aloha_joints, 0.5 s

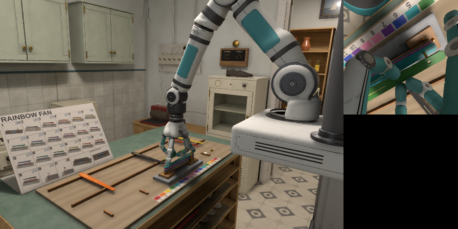R joints -3 32 125 1 23 0, 476 23 95, -1 1 -100, 100 3 -1, 15, tips 0 -15 132, 94 -31 143, 9 13 132, -9 13 132, -98 -32 141. Torso joints 820. Base. Camera -70 803 480, 58 -79 -21, -81 -59 2
[-0.048, 0.565, 2.173, 0.018, 0.408, 0.000, 0.09, 0.000, -0.015, 0.132, 0.094, -0.031, 0.143, 0.009, 0.013, 0.132, -0.009, 0.013, 0.132, -0.098, -0.032, 0.141, 0.820, 0.000, 0.000, 0.000]

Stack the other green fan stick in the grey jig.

[-0.048, 0.636, 2.156, 0.019, 0.354, -0.003, 0.00, 0.000, -0.013, 0.130, 0.094, -0.031, 0.143, 0.007, 0.011, 0.131, -0.007, 0.011, 0.130, -0.102, -0.033, 0.139, 0.820, 0.000, 0.000, 0.000]
